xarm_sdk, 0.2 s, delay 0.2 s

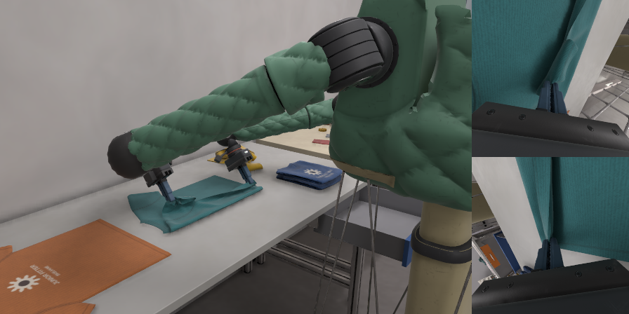R 668 -192 837, -60 0 -80, 80 0 -60, 3. L 745 158 855, -60 -1 -80, -80 0 60, 3. Base. Camera -352 1113 1473, 61 -73 -31, -77 -64 0
right.set_servo_cartesian([668.1, -191.9, 836.9, -143.4, 0.1, 90.1])
right.set_gripper_position(25)
left.set_servo_cartesian([745.3, 158.0, 855.3, 143.4, -0.5, -89.7])
left.set_gripper_position(26)
base.move(0.0, 0.0, 0.0)

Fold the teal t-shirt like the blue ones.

right.set_servo_cartesian([670.1, -192.8, 826.6, -140.0, 0.2, 90.1])
right.set_gripper_position(28)
left.set_servo_cartesian([751.2, 157.8, 826.9, 140.1, -0.2, -89.6])
left.set_gripper_position(28)
base.move(0.1, 0.0, 0.0)
